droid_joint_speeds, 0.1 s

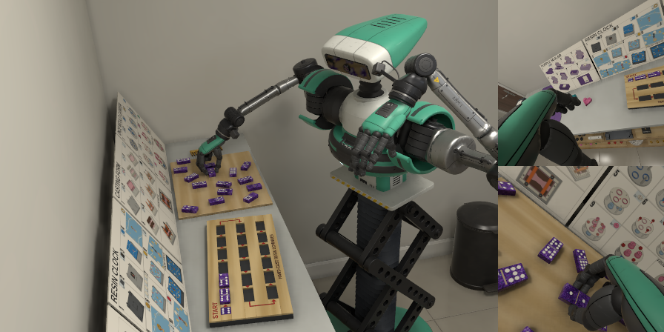R joints 96 126 -111 121 61 -37 30, 306 -539 25, 3 1 -100, 93 -36 3, 23, tips 15 27 125, 24 65 126, 6 65 126, -10 40 66, -22 39 59. L joints 115 84 -54 119 97 -107 37, 340 332 419, 3 -1 -100, -100 -1 -3, 96, tips 15 12 123, 21 -106 124, 4 -106 125, -13 -107 122, -28 -104 102. Torso joints 289. Base. Camera 1133 1118 992, -46 -76 -46, -84 54 -7

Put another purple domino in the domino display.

[0.00, 0.00, 0.00, 0.00, 0.00, 0.00, 0.00, 0.94, 0.005, 0.039, -0.016, -0.002, -0.020, -0.003, -0.005, -0.021, -0.005, 0.000, 0.000, 0.000, 0.000, 0.000, 0.000, 0.00, 0.00, 0.00, 0.00, 0.00, 0.00, 0.00, 0.00, 0.000, 0.000, 0.000, 0.000, 0.000, 0.000, 0.000, 0.000, 0.000, 0.000, 0.000, 0.000, 0.000, 0.000, 0.000, 0.000, 0.000, 0.000, 0.00]
